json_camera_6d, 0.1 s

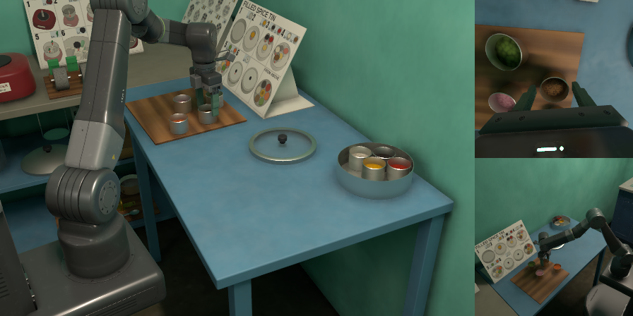R -91 -155 1593, 3 85 52, 58 41 -70, 72. Base. Camera 743, -4 -85 -52
{"arm": {"position": [-0.091, -0.155, 1.593], "rotation": [0.813, -0.325, 0.484, 0.582, 0.406, -0.705], "gripper": 0.072}, "base": [0.000, 0.000, 0.000]}

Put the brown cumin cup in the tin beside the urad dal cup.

{"arm": {"position": [-0.091, -0.155, 1.592], "rotation": [0.813, -0.325, 0.484, 0.582, 0.406, -0.705], "gripper": 0.032}, "base": [0.000, 0.000, 0.000]}
